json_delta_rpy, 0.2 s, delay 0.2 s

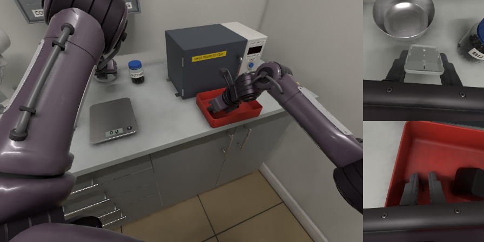R 653 126 28, 32 50 -80, 85 -52 2, 16. L 617 614 87, 57 40 -71, 55 -83 -2, 45. Camera 131 35 479, 64 28 -72, 40 -92 0

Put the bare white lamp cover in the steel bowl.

{"left": {"position": {"x": 24.9, "y": 31.3, "z": -1.1}, "rotation": {"roll": -0.3, "pitch": 0.0, "yaw": 2.0}, "grip": 0.32}}
